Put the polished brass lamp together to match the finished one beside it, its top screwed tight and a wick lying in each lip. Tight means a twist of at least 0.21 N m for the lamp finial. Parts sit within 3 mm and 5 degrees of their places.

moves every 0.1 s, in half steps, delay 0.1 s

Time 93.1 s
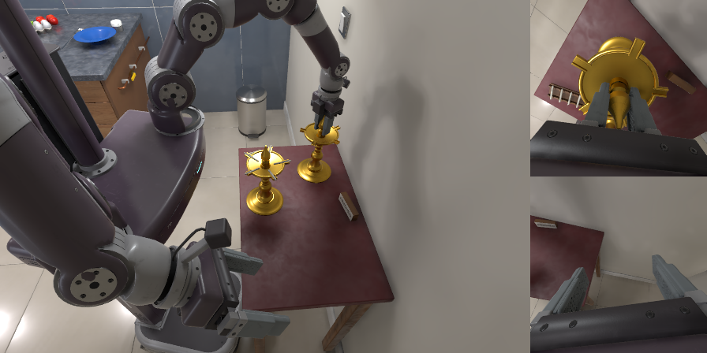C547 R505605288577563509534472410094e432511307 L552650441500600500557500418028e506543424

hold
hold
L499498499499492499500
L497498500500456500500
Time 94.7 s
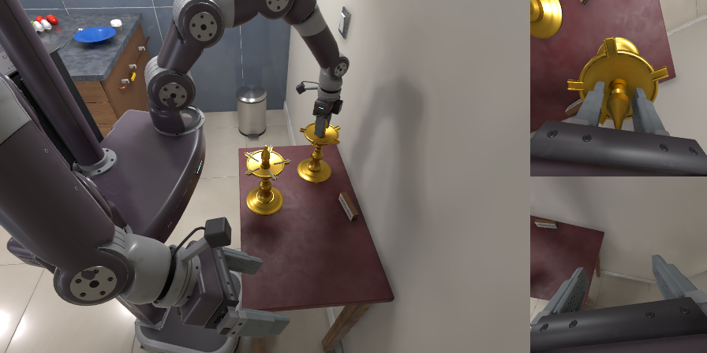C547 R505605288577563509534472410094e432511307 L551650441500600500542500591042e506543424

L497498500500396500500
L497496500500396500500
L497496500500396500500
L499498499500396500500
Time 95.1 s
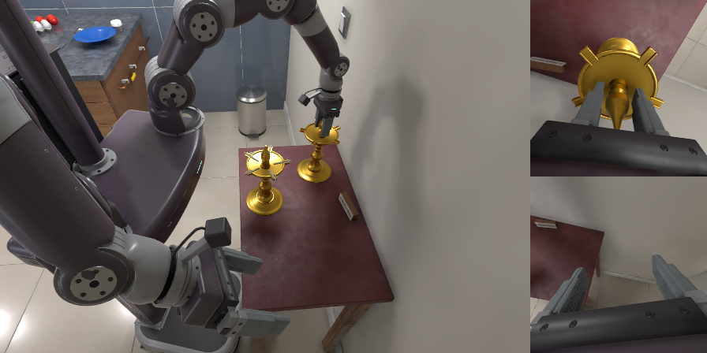C547 R505605288577563509534472410094e432511307 L551650441500600500465500594042e506543424

L499498499499396499500
L499498499499396499500
L497498500500396500500
L497498500500396500500
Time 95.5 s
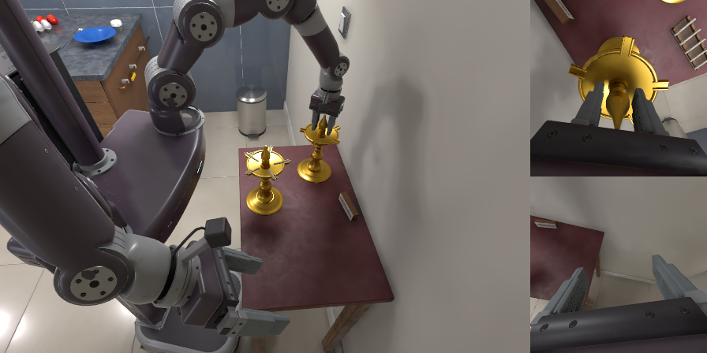C547 R505605288577563509534472410094e432511307 L552650441500600500409500541042e506543424

L499498499500396500500
L499498499500394500500
L499498499500394500500
L497498500499396499500
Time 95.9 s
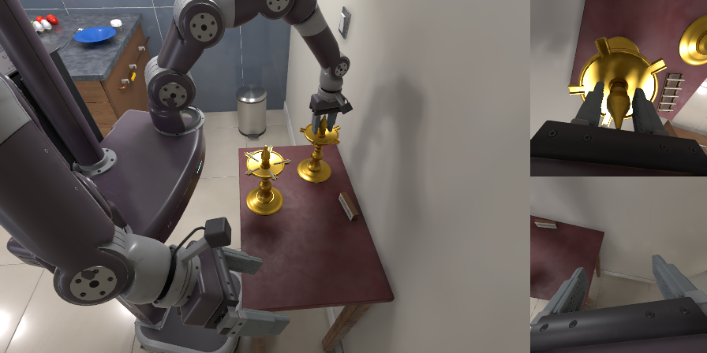C547 R505605288577563509534472410094e432511307 L552650441500600500407500464042e506543424

L497498500499396499500
L497498500500396500500
L499498499500404500500
L499498499500440500500
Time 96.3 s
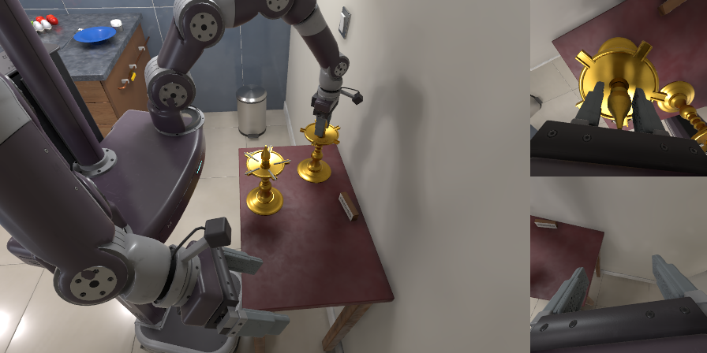C547 R505605288577563509534472410094e432511307 L551650441500600500459500409042e506543424

L497498500500478500500
hold
L499498499500500500460
L499498499500502500460
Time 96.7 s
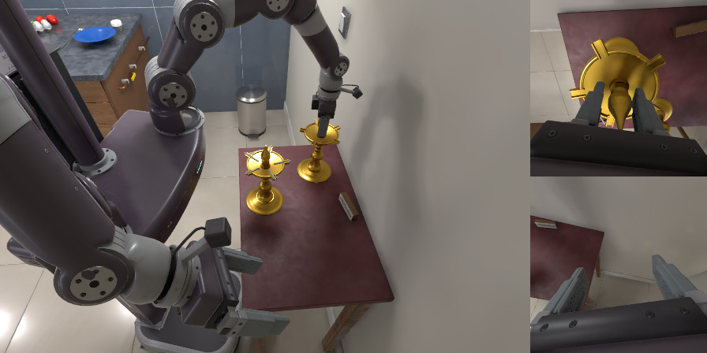C547 R505605288577563509534472410094e432511307 L552650442500600500486500401042e506543424

L499498499500502500462
L499498501500500500500
L497498500500506500500
L497498500500544500500
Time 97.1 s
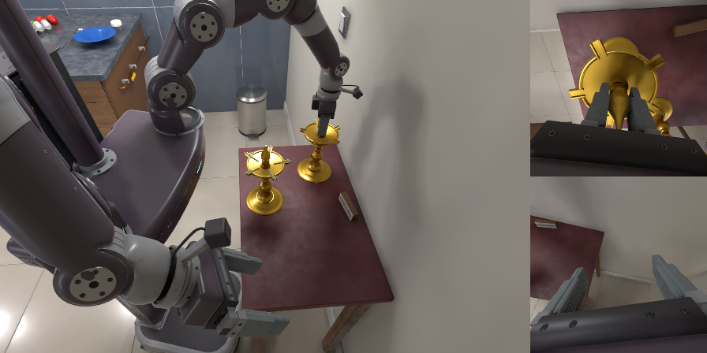C547 R505605288577563509534472410094e432511307 L552650441500600500485500401029e506543424

L497498500501584499500
L497498500501600499500
L497498500501604499500
L497498500501606499500
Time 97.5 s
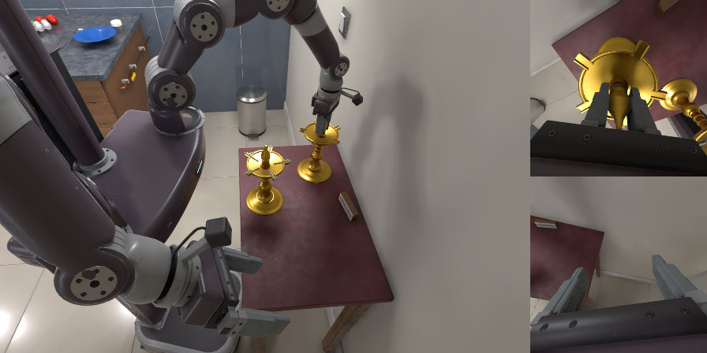C547 R505605288577563509534472410094e432511307 L552650441500600500439500421029e506543424

L497498500501606499500
L497498500501606499500
L497498500501604499500
L496498498500604497500
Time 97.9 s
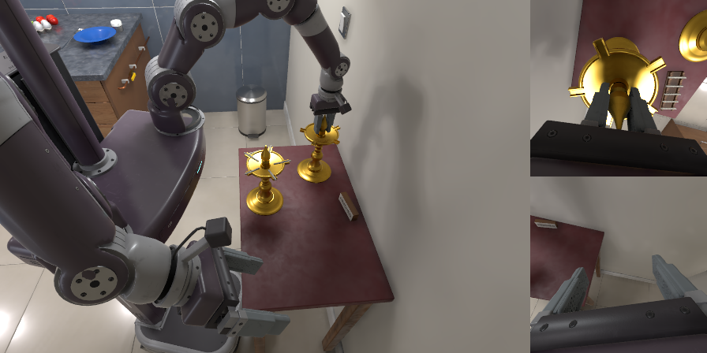C547 R505605288577563509534472410094e432511307 L552650441500600500401500488029e506543424

L496498498499604499500
L496498498500604500500
L496498498500604500500
L496498498500604500500
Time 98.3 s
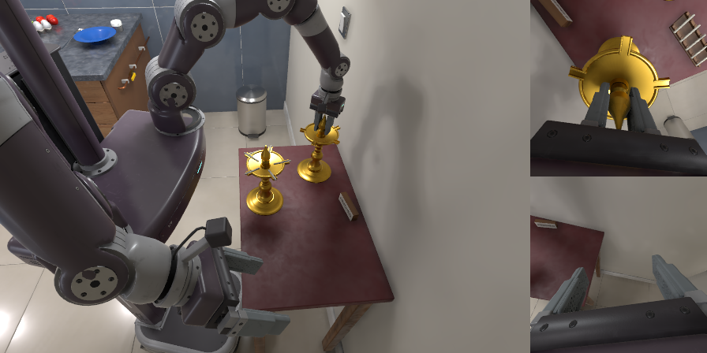C547 R505605288577563509534472410094e432511307 L552650441500600500422500562029e506543424

L494498500500606500500
L494498500500606500500
L494498500500604500500
L494498500500604500500
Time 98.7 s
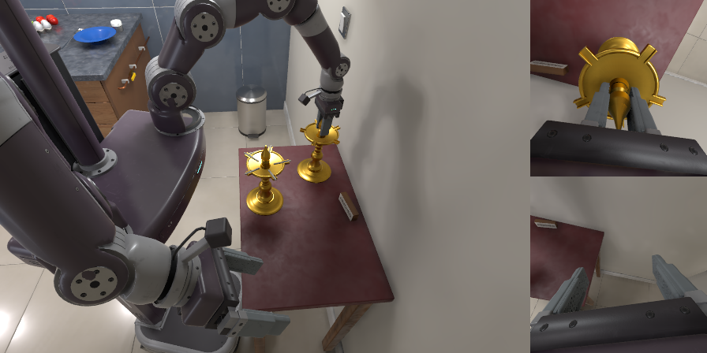C547 R505605288577563509534472410094e432511307 L552650441500600500489500599029e506543424

L494498500500606500500
L496498501500604500500
L496498501500604500500
L496498501500604500500
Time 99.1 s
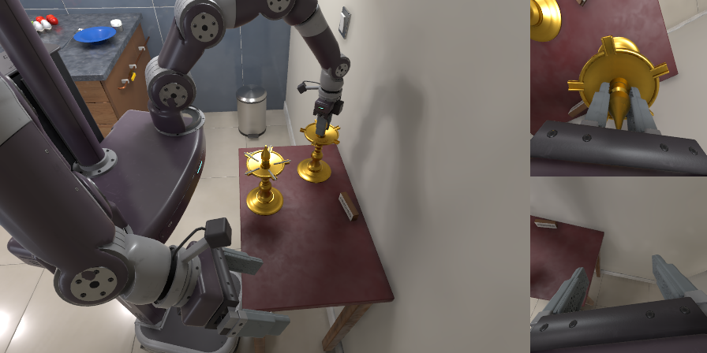C547 R505605288577563509534472410094e432511307 L552650441500600500562500578029e506543424

L496498501501606499500
L496498501501606499500
L496498501499604499500
L497498503499604499500
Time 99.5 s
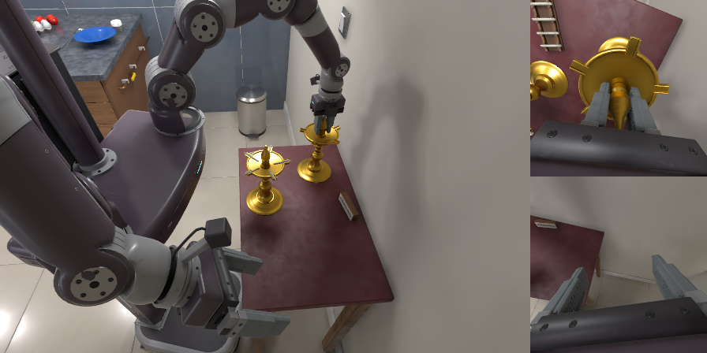C547 R505605288577563509534472410094e432511307 L552650441500600500599500511029e506543423

L497498503501604499500
L497498503501606499500
L497498503500598497500
L497498503499562499500
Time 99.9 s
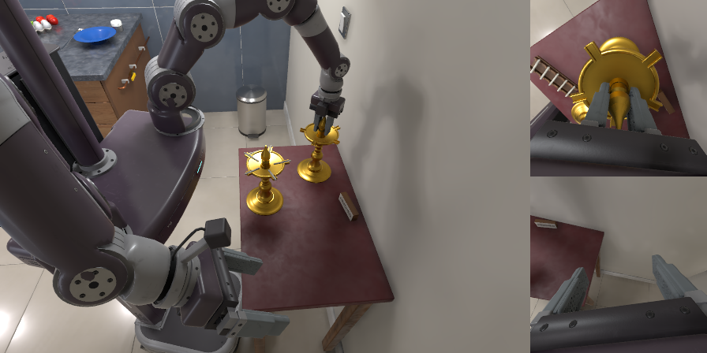C547 R505605288577563509534472410094e432511307 L552651441499600500578500437029e506544424

hold
hold
hold
L499498501499500499513
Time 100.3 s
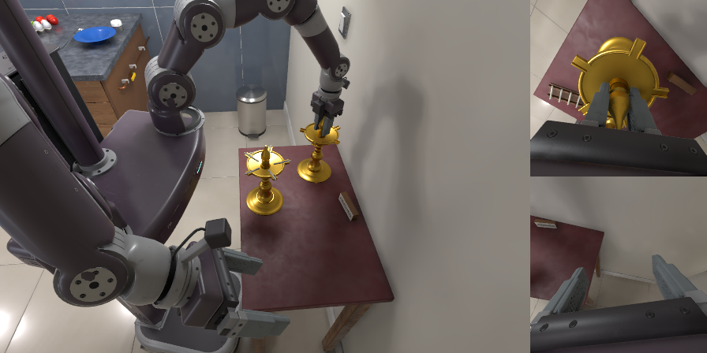C547 R505605288577563509534472410094e432511307 L552651441500600500558500418028e506543424

hold
hold
hold
L499498499500476500500
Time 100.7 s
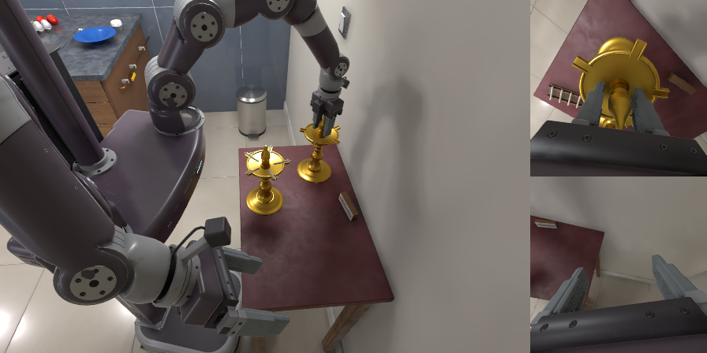C547 R505605288577563509534472410094e432511307 L552651441500600499558500418041e506544424

L497498500500434500500
L497498500500404500500
L497498500500396500500
L499498499500396500500
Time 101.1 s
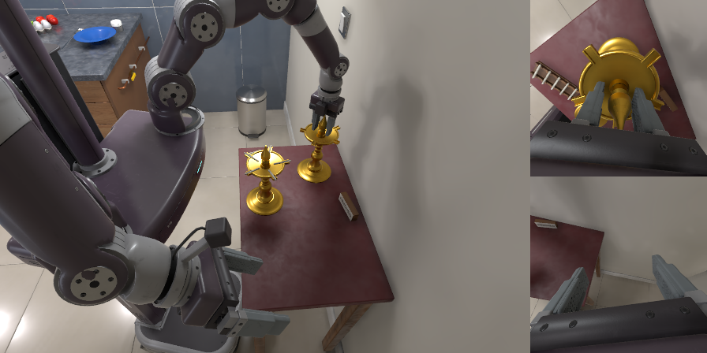C547 R505605288577563509534472410094e432511307 L552651441500600499586500449041e506543424

L499498499500396500500
L497498497500396500500
L496496498499394501500
L497496500499394501500
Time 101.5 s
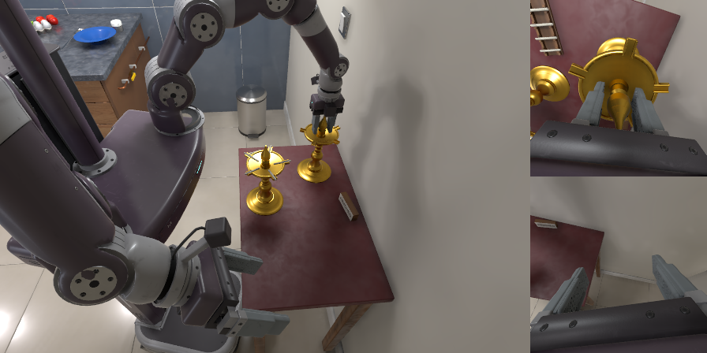C547 R505605288577563509534472410094e432511307 L552651441501600500597499524041e506543424

L499498501500396500500
L499500499500396500500
L497498497499394501500
L499498499499396501500
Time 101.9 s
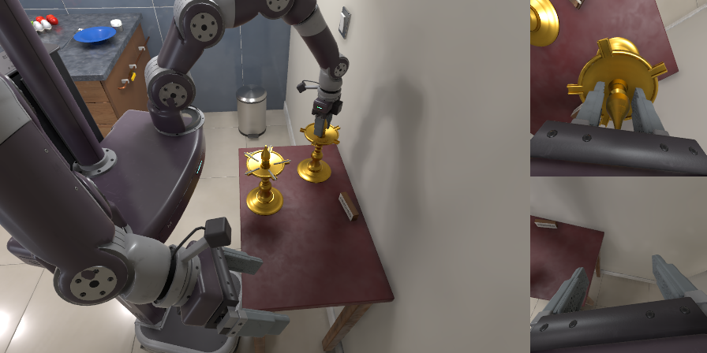C547 R505605288577563509534472410094e432511307 L552651441500600500551500586041e506543424

L497498500500396500500
L497498500500396500500
L499498499500394500500
L499498499500394500500
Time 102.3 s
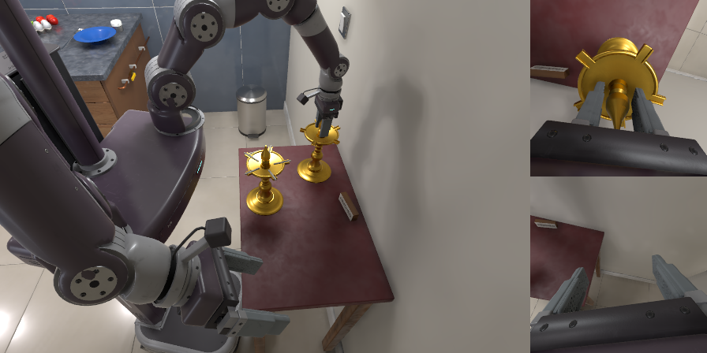C547 R505605288577563509534472410094e432511307 L551651441500600500475500597041e506543424

L499498499500396500500
L497498500499396499500
L497498500499394499500
L497498500500394500500
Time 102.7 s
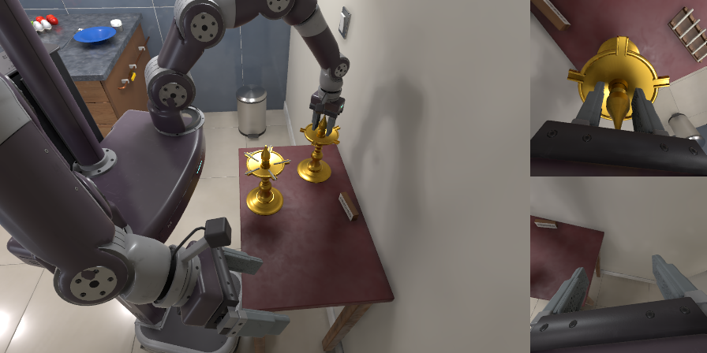C547 R505605288577563509534472410094e432511307 L552651441500600500414500550041e506543424

L499498499499396501500
L499498499500396500500
L497498500500394500500
L497496500500396500500
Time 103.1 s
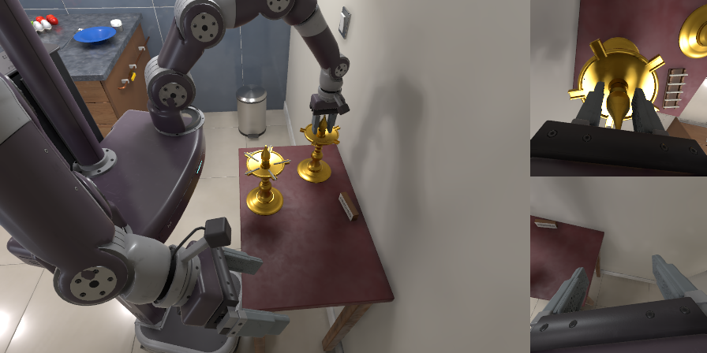C547 R505605288577563509534472410094e432511307 L552651441500600500404500474041e506544424

L499496499500396500500
L499498499500396500500
L499498499500396500500
L497498500500420500500
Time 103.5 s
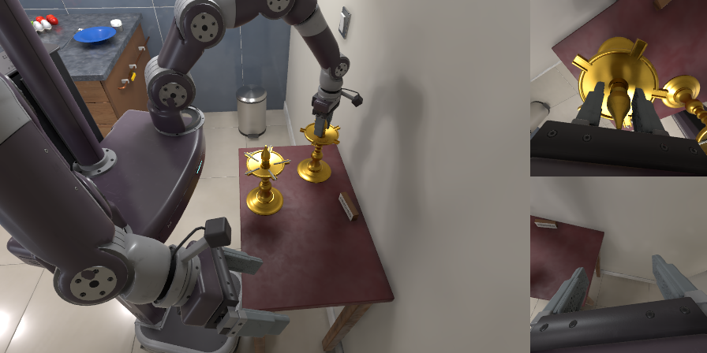C547 R505605288577563509534472410094e432511307 L551651441500600500451499413041e506543424

L497498500501460499500
hold
hold
L499498499500502500460
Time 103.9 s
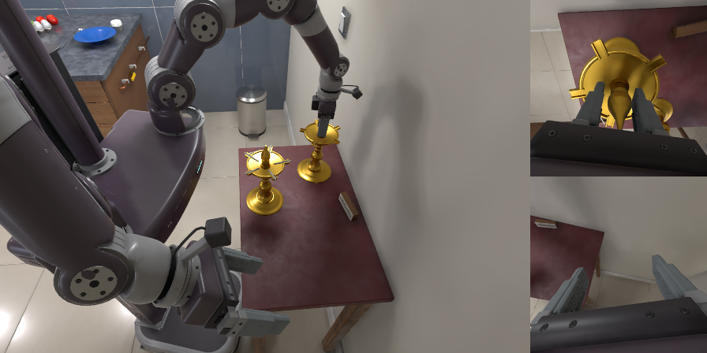C547 R505605288577563509534472410094e432511307 L551651441500600500486500401041e506543424

L499498499500502500460
L497498500500500500471
hold
L497498500500524500500
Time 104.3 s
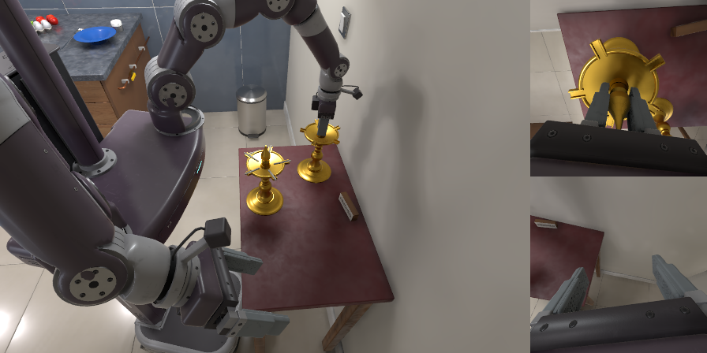C547 R505605288577563509534472410094e432511307 L551651441500600500485500401028e506543424

L497498500500566500500
L497498500500594500500
L497498500500604500500
L497498500500606500500
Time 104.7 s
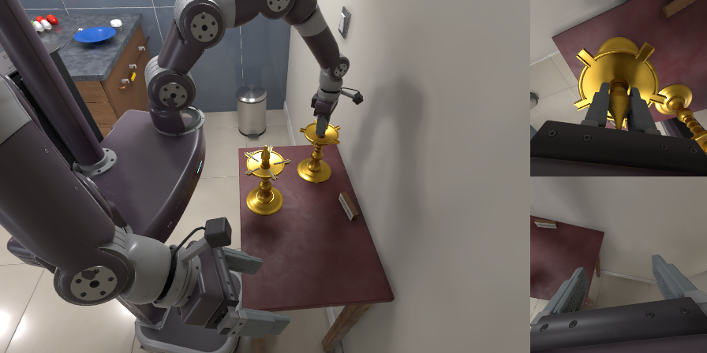C547 R505605288577563509534472410094e432511307 L552651441500600500447500415028e506543424

L497498500500604500500
L497498500500604500500
L497498500500606500500
L496498498500604500500
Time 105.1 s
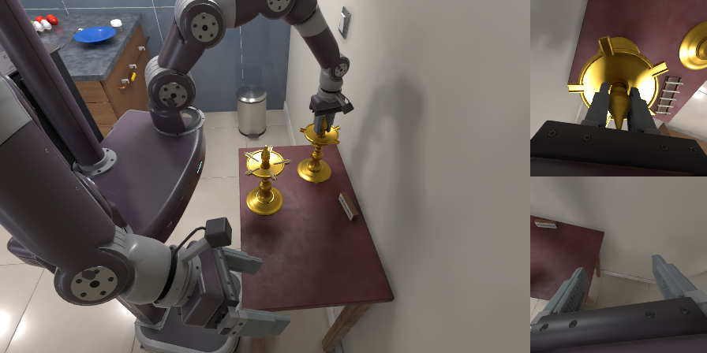C547 R505605288577563509534472410094e432511307 L552651441500600500402500478028e506543424

L496498498500604500500
L496498498500606500500
L496498498501606499500
L496498498501604499500
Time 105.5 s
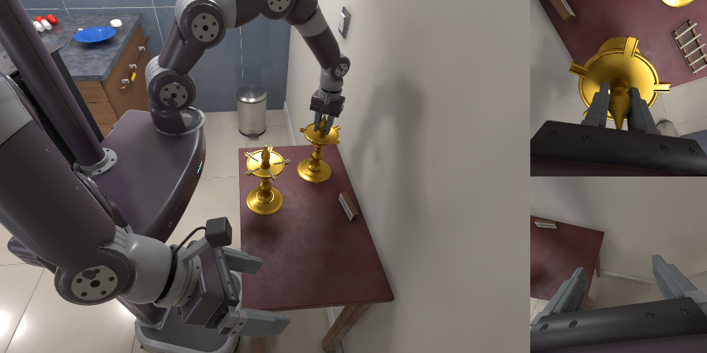C547 R505605288577563509534472410094e432511307 L552651441500600500416500554028e506543424

L494498500500604500500
L494498500500604500500
L494498500500604500500
L494498500500604500500
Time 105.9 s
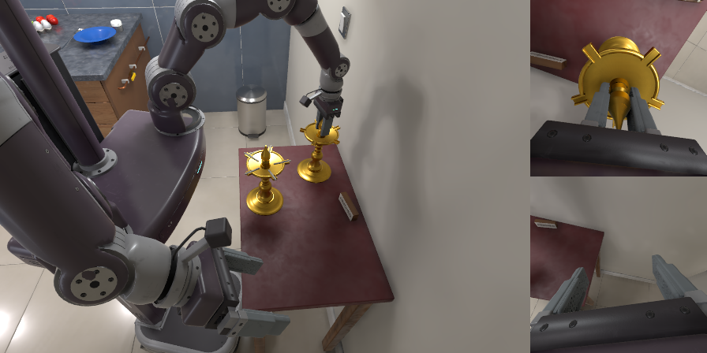C547 R505605288577563509534472410094e432511307 L552651441500600500479500598028e506543424

L494498500500606500500
L494498500500606500500
L494498503500604500500
L494498503501604499500
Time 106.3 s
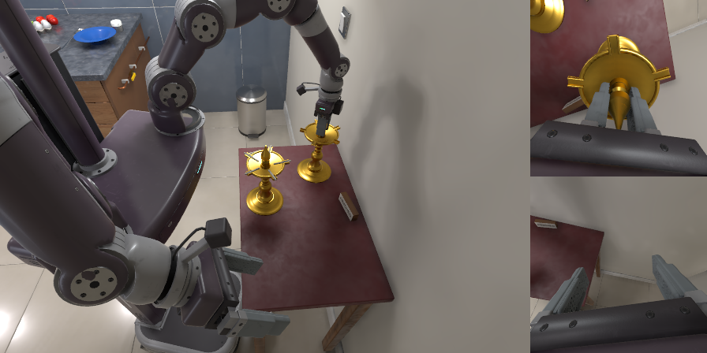C547 R505605288577563509534472410094e432511307 L552651441500600500555500584028e506543424

L494498503501606499500
L494498503501606499500
L494498503501604499500
L497498503501604499500
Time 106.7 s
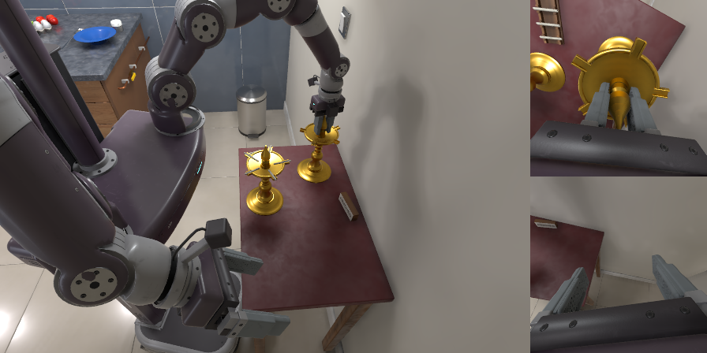C547 R505605288577563509534472410094e432511307 L552651441500600499598500520028e506543424

L497498503501606499500
L497498503501606499500
L497498503500604497500
L497498503500580497500
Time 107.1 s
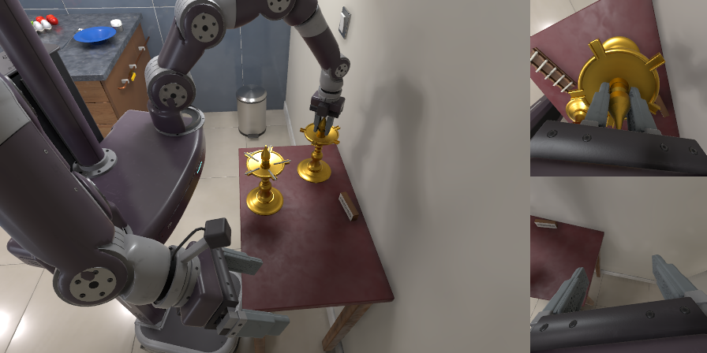C547 R505605288577563509534472410094e432511307 L552651441499600500583500445028e506544424

L497498503500540497500
hold
hold
L499498501500498500513
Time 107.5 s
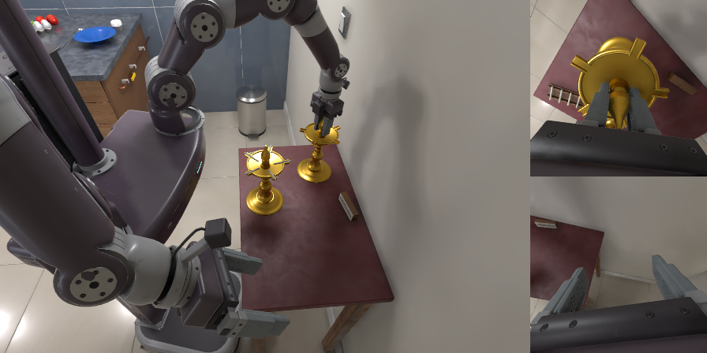C547 R505605288577563509534472410094e432511307 L551651441500600500557500418028e506543424

hold
hold
hold
L499498499499492499500
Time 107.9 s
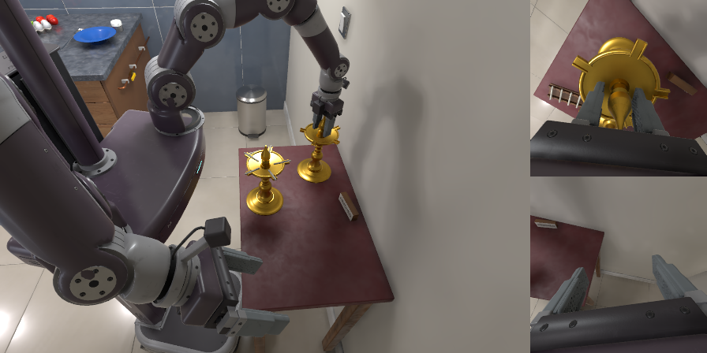C547 R505605288577563509534472410094e432511307 L551651441500600500558500419041e506544424

L499498499499456499500
L497498500500418500500
L497498500500400500500
L497498500500396500500
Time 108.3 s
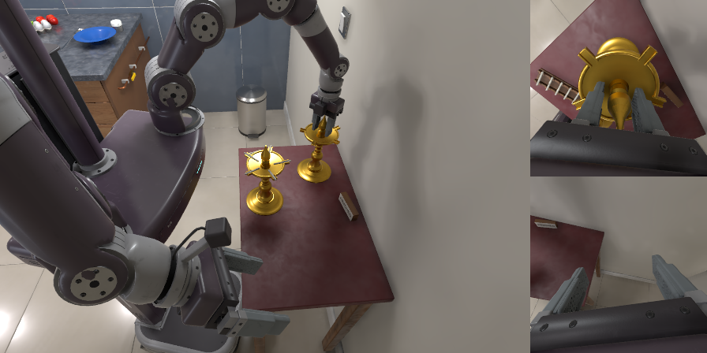C547 R505605288577563509534472410094e432511307 L552651441500600500581500441041e506544424

L497498500500396500500
L499498499499396501500
L497498497499396501500
L497498500500394500500
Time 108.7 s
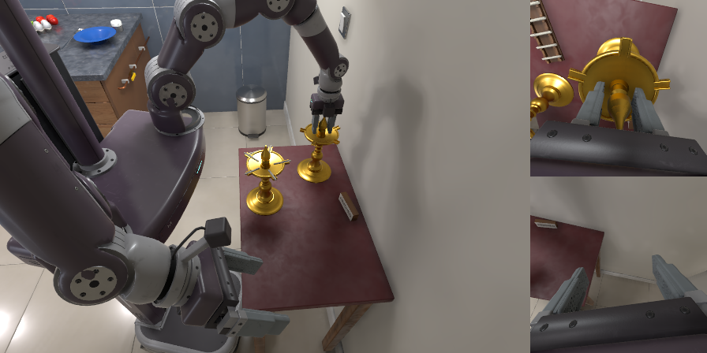C547 R505605288577563509534472410094e432511307 L552651441500600500599500515041e506544424

L497498500500394500500
L499498499499396501500
L499498499499396501500
L499498499500396500500
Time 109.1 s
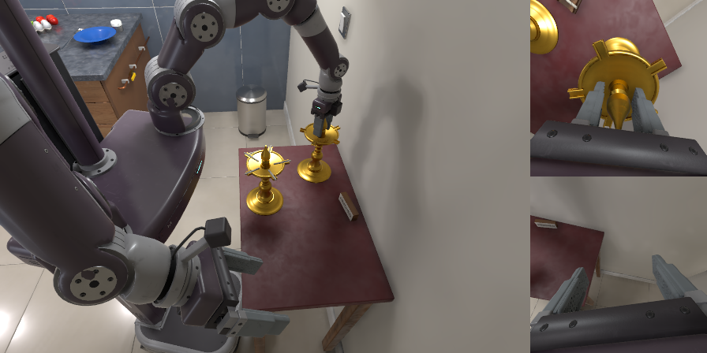C547 R505605288577563509534472410094e432511307 L552651441500600500558500581041e506544424

L497498500500394500500
L497498500500396500500
L497498500500396500500
L499498499500396500500
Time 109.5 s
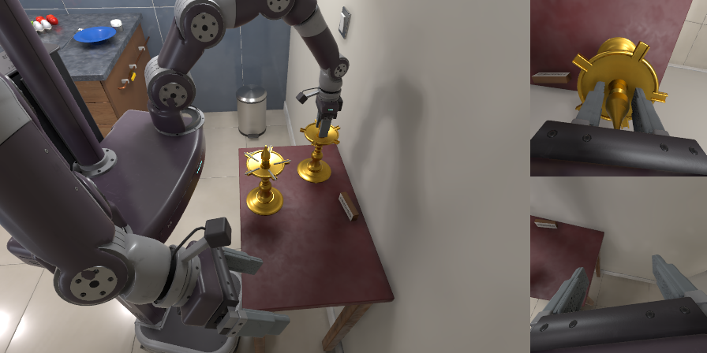C547 R505605288577563509534472410094e432511307 L552651441500600500484500599041e506544424

L499496499499396501500
L499496499499396501500
L497498500500394500500
L499498499501396499500
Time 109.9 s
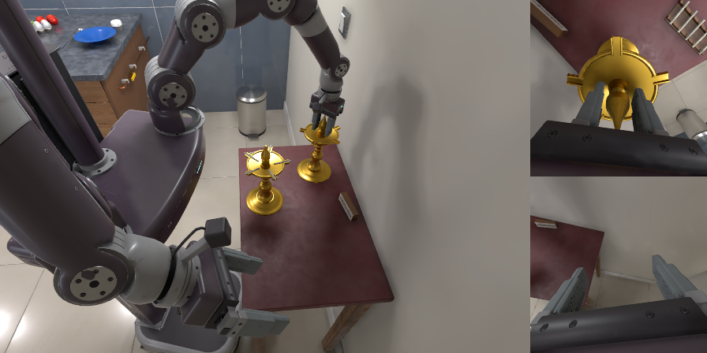C547 R505605288577563509534472410094e432511307 L552651441499600500419500558041e506544424

L499498499499396499500
L497498500499396499500
L497498500500396500500
L499498499500396500500
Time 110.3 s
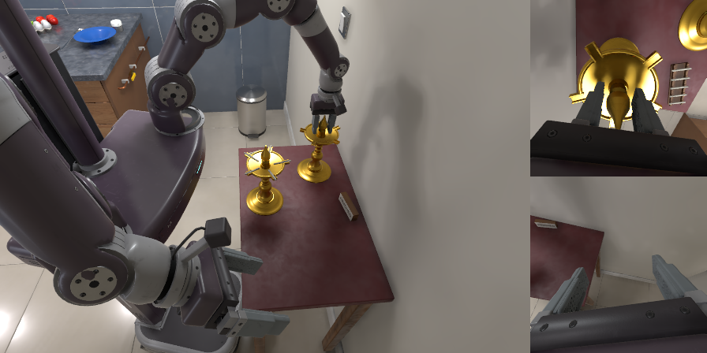C547 R505605288577563509534472410094e432511307 L552651441500600500401500483041e506544424

L499498499500396500500
L497498500500396500500
L497498500500396500500
L497498500500402500500
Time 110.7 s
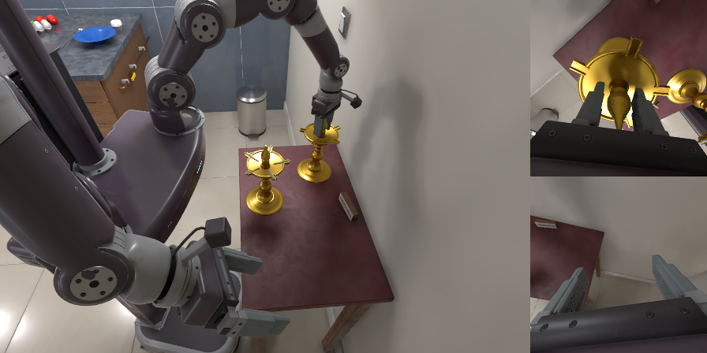C547 R505605288577563509534472410094e432511307 L552651441500600500442500419041e506544424

L499498499500438500500
L499498499500478500500
hold
L497496500500502500460
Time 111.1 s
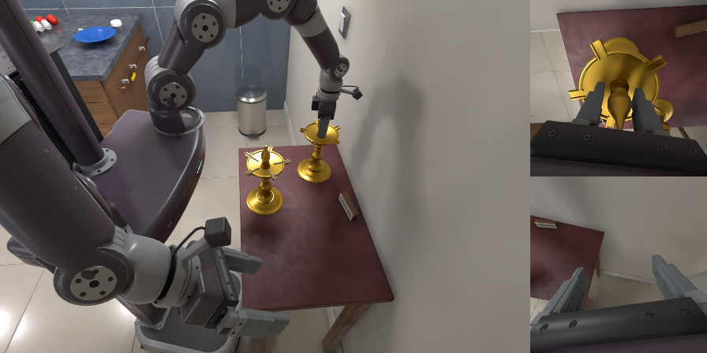C547 R505605288577563509534472410094e432511307 L552651441500600500486500401041e506544424

L497496500500502500460
L499498499500500500460
L499498501500500500490
L499498501500508500490
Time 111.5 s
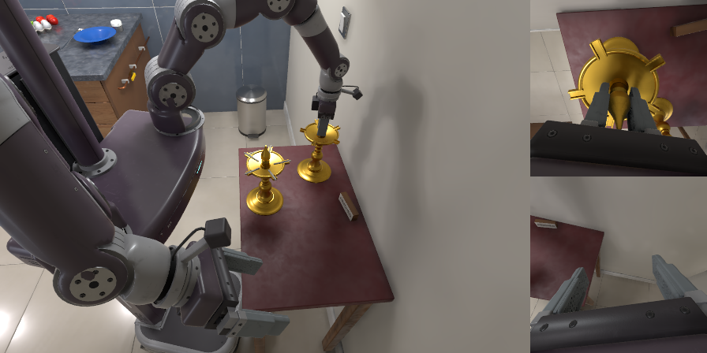C547 R505605288577563509534472410094e432511307 L551651441500600500485500401029e506544424

L499498501501544499490
L499498501501582499500
L497498500501602499500
L497498500501606499500
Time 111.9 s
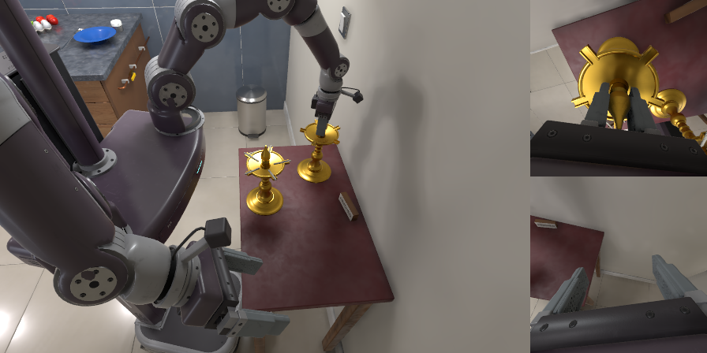C547 R505605288577563509534472410094e432511307 L551651441500600500456500410029e506543424

L497498500501604499500
L497498500501604499500
L497498500501604499500
L497498500500604497500e496504498
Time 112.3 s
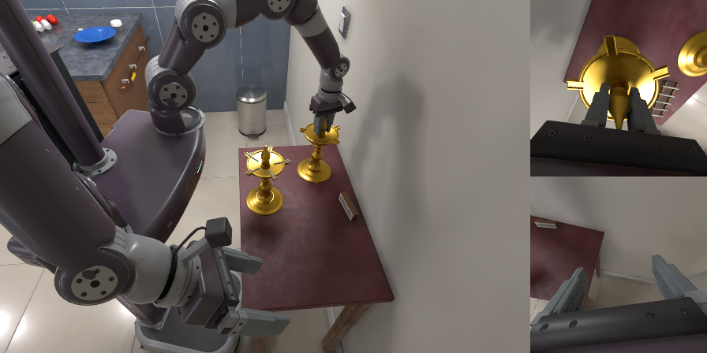C547 R505605288577563509534472410094e432511307 L552651441499600500405499469029e506544424

L496498498499606499500
L496498498500604497500
L496498498501606499500
L496498498500606500500
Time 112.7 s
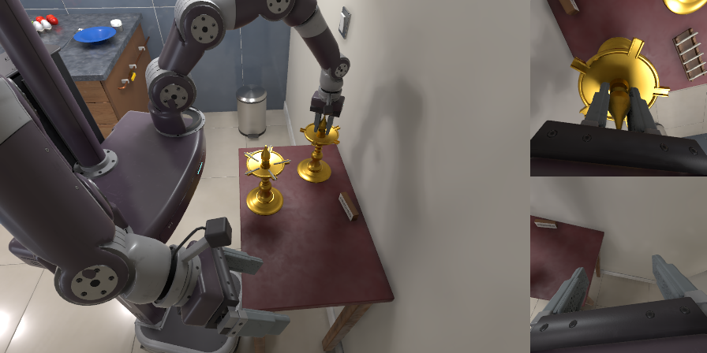C547 R505605288577563509534472410094e432511308 L552651441500600500411500545029e506544424

L496498498500604500500
L494498500500604500500
L494498500500606500500
L494500500500606500500
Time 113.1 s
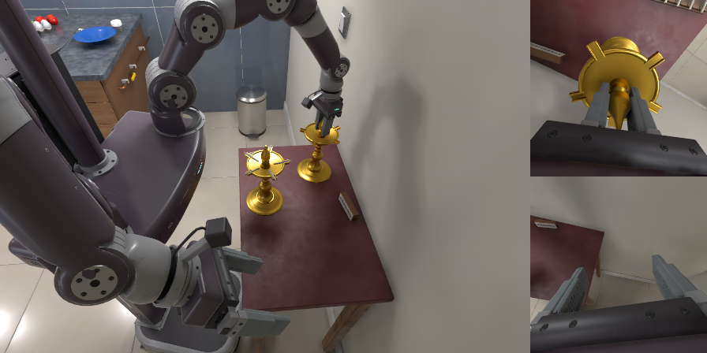C547 R505605288577563509534472410094e432511308 L552651441500600500469500595029e506544424

L494500500500606500500
L494500500500604500500
L494500500501604499500
L494500503501604499500
